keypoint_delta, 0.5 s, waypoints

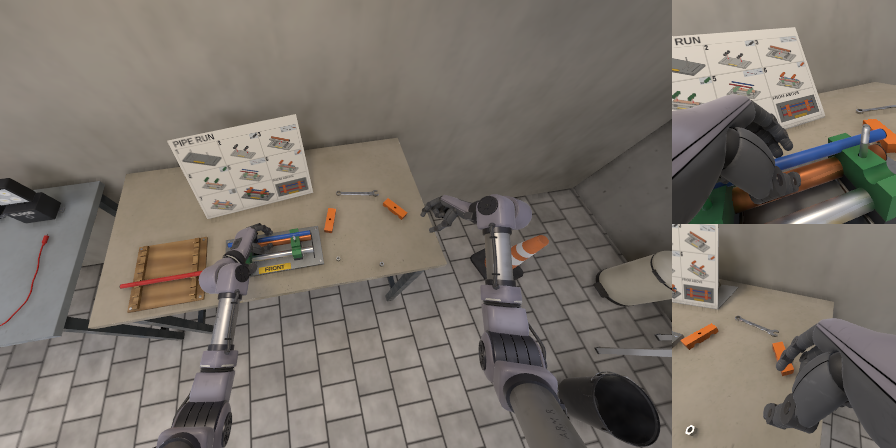R 292 700 368, -48 86 -16, -18 9 98, 26, tips 15 18 124, 23 74 126, 5 43 74, -11 40 66, -27 38 59. L -228 787 344, 48 81 35, 17 31 -94, 27, tips 14 -26 124, 22 -68 125, 5 -68 125, -11 -41 64, -27 -38 58. Base. Head 0 63. Camera 853, 0 89 45, 100 0 0

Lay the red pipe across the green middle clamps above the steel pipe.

R500500500t500500500i500500500m500500500r500500500l500500500 L471447488501501493501498502t500500500i500500500m500499500r500500501l500500501
